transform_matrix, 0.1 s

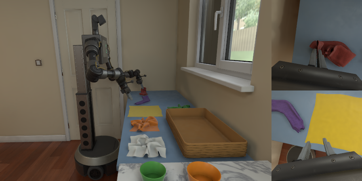R 388 -300 897, 40 16 -90, 39 -92 0, 42. L 532 288 866, 36 11 -93, -9 -98 -15, 5. Base. Camera 431 -1753 1299, 0 98 -22, 100 -1 -2
right matrix: 0.831 0.386 0.401 0.388 0.350 -0.922 0.163 -0.300 0.432 0.005 -0.902 0.897; gripper: 0.042
left matrix: 0.931 -0.086 0.356 0.532 -0.134 -0.985 0.112 0.288 0.341 -0.152 -0.928 0.866; gripper: 0.005
base: 0.000 0.000 0.000

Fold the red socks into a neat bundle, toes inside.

left matrix: 0.921 -0.132 0.367 0.530 -0.202 -0.966 0.159 0.271 0.333 -0.221 -0.917 0.876; gripper: 0.000
